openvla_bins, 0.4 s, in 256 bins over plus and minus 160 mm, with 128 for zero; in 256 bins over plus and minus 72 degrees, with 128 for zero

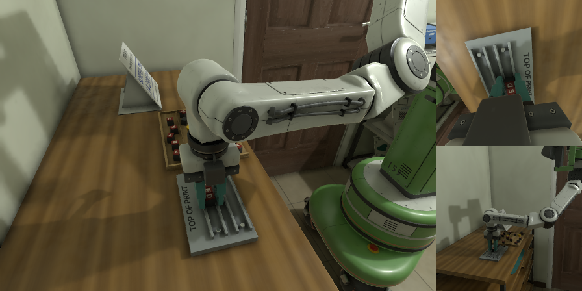R -16 102 494, -1 81 59, -97 14 -21, 26. Base. Camera 412, 0 -81 -59

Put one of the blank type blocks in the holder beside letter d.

128 126 127 128 128 128 71 128 128 128
